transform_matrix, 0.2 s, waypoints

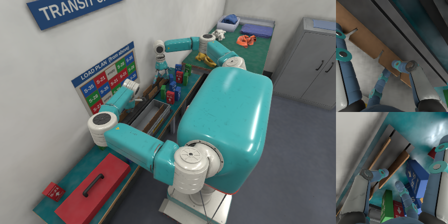R 497 -364 74, -7 0 -100, -99 14 7, 22, tips 0 -18 123, 95 0 110, 0 18 123, -95 0 110. L 542 -1 52, 37 -1 -93, -93 1 -37, 4, tips 0 9 123, 96 0 108, 0 -9 123, -97 0 108. Base. Camera -2 472 744, 33 -60 -73, -88 -47 -2
right matrix: -0.136 -0.988 -0.067 0.497 -0.991 0.137 -0.005 -0.364 0.014 0.065 -0.998 0.074; gripper: 0.022; thumb: 0.000 -0.018 0.123; index: 0.095 0.000 0.110; middle: 0.000 0.018 0.123; ring: -0.095 0.000 0.110
left matrix: -0.009 -0.928 0.374 0.542 -1.000 0.008 -0.005 -0.001 0.002 -0.374 -0.928 0.052; gripper: 0.004; thumb: 0.000 0.009 0.123; index: 0.096 0.000 0.108; middle: 0.000 -0.009 0.123; ring: -0.097 0.000 0.108
base: 0.000 0.000 0.000

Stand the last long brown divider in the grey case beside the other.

right matrix: -0.136 -0.988 -0.067 0.496 -0.991 0.137 -0.005 -0.364 0.014 0.066 -0.998 0.074; gripper: 0.021; thumb: 0.000 -0.017 0.123; index: 0.097 0.000 0.108; ring: -0.097 0.000 0.108
left matrix: -0.009 -0.928 0.374 0.542 -1.000 0.008 -0.006 -0.001 0.003 -0.374 -0.928 0.052; gripper: 0.001; thumb: 0.000 0.004 0.123; index: 0.096 0.000 0.109; middle: 0.000 -0.004 0.123; ring: -0.096 0.000 0.108
base: 0.000 0.000 -0.001
